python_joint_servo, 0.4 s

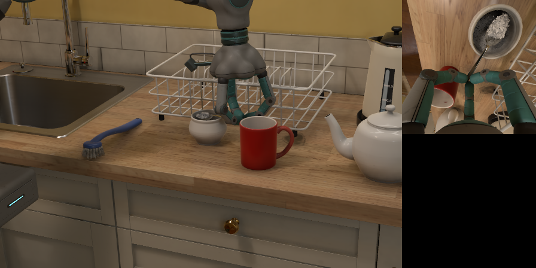R joints -48 36 8 63 -8 71 -21, 553 442 975, 11 -6 -99, 32 95 -2, 7, tips 0 -14 161, 11 7 160, -11 7 160. Camera 1008 -841 1505, -37 85 -38, 92 39 -3
arm.servo_j([-0.842, 0.624, 0.147, 1.098, -0.132, 1.247, -0.364])
arm.gripper.move(0.007)
arm.move_thumb(0.000, -0.014, 0.161)
arm.move_index(0.011, 0.007, 0.160)
arm.move_middle(-0.011, 0.007, 0.160)

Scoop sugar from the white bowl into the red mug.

arm.servo_j([-0.778, 0.727, 0.093, 0.969, 0.013, 1.395, -0.422])
arm.gripper.move(0.000)
arm.move_thumb(0.000, -0.013, 0.159)
arm.move_index(0.009, 0.005, 0.158)
arm.move_middle(-0.008, 0.005, 0.158)
